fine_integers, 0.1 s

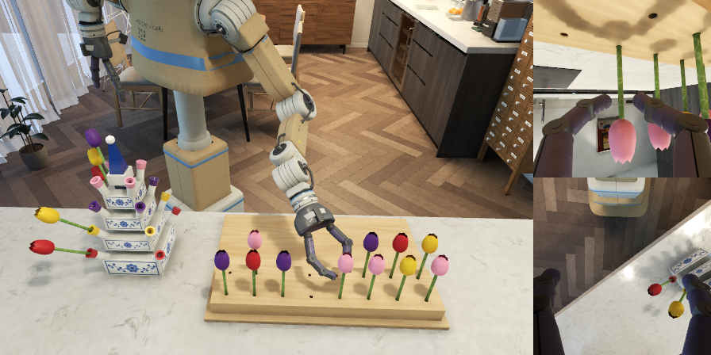R 282 37 340, 0 0 -100, 0 100 0, 126, tips 0 -74 146, 0 74 147. L 204 775 119, 28 82 -50, -95 32 0, 22, tips 0 19 146, 0 -19 147. Base. Camera 678 1019 714, -59 -57 -57, -69 73 0
28194,3684,34033,11,-31399,21,12610,0,-7438,14612,0,7362,14674,20360,77537,11906,-12729,17778,7365,2185,0,1947,14583,0,-1898,14661,0,0,0

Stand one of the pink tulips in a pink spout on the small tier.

28193,3706,34031,11,-31407,35,12610,0,-7436,14613,0,7360,14675,20790,78707,11126,-12711,17801,7356,2183,0,1974,14597,0,-1907,14644,-6,6,3
